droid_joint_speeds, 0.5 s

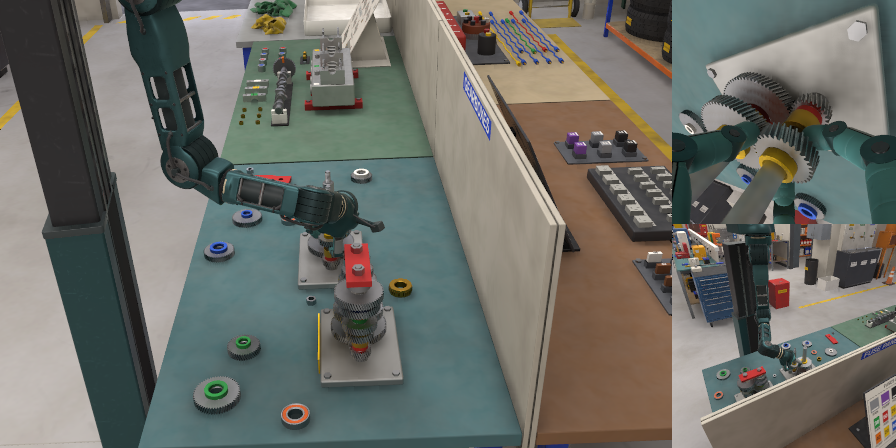R joints 31 -2 87 63 -84 121, 376 15 92, -3 55 -83, -84 -46 -27, 42, tips 0 -31 152, 21 12 151, -28 16 152. Torso joints 828. Base. Camera 201 -1336 914, 12 86 -50, 99 -16 -4

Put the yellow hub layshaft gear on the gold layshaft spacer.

[0.01, 0.01, -0.02, 0.00, -0.01, -0.02, 0.56, 0.000, -0.016, 0.001, 0.034, 0.020, 0.003, -0.015, 0.009, 0.001, 0.000, 0.000, 0.000, 0.000]
